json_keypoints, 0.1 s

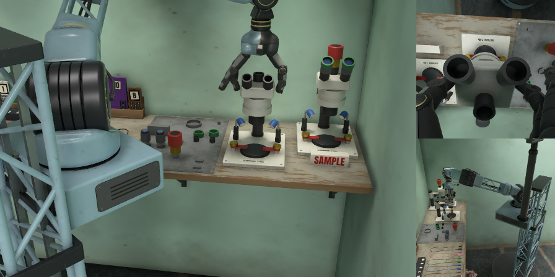R 759 149 248, 0 1 -100, -61 79 1, 110, tips 0 -69 177, 30 108 170, 0 65 179, -30 107 170. Base. Camera -305 -753 717, 62 66 -43, 73 -69 -1
{"arm": {"points": [759.1, 147.7, 367.7, 798.9, 97.6, 247.1, 719.5, 200.6, 248.3], "thumb": [0.0, -68.5, 176.6], "index": [30.3, 107.9, 170.0], "middle": [0.0, 64.9, 178.6], "ring": [-30.3, 107.3, 170.4]}, "base": [0.0, 0.0, 0.000]}

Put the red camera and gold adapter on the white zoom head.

{"arm": {"points": [759.0, 147.5, 386.8, 799.9, 96.1, 266.2, 718.4, 201.8, 267.4], "thumb": [0.0, -70.0, 175.5], "index": [30.3, 121.1, 159.9], "middle": [0.0, 67.1, 178.5], "ring": [-30.3, 121.7, 159.3]}, "base": [0.2, 0.0, 0.000]}
